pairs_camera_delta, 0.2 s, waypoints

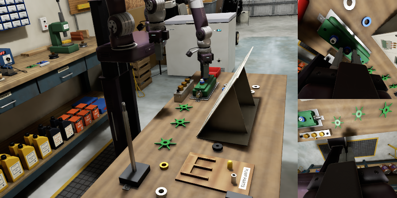R 49 -187 1165, 11 91 41, -38 42 -83, 5. L 303 -132 1420, 11 91 41, 13 40 -91, 30. Base. Camera 1385, -11 -91 -40

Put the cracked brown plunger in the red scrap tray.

R: position x=+0 y=-1 z=+0 rotation rx=+0.1 ry=-0.2 rz=-0.1 grip=-5 | L: position x=+0 y=+2 z=+1 rotation rx=-0.5 ry=-0.7 rz=-0.6 grip=-30 | base forward=+0 left=+1 turn_left=+0.0
